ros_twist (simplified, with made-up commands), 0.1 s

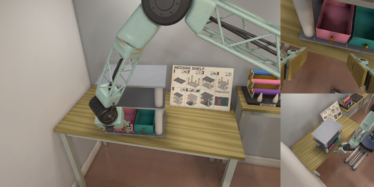R 902 -253 134, 10 -53 -84, -99 -17 -1, 101. Base. Camera 554 498 876, 22 -81 -54, -97 -23 -5

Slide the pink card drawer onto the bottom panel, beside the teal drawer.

twist: {linear: {x: -0.002, y: 0.025, z: 0.026}, angular: {x: 0.03, y: 0.00, z: 0.02}}
gripper: {position: 0.120}
cmd_vel: {linear: {x: 0.000, y: 0.000}, angular: {z: 0.00}}
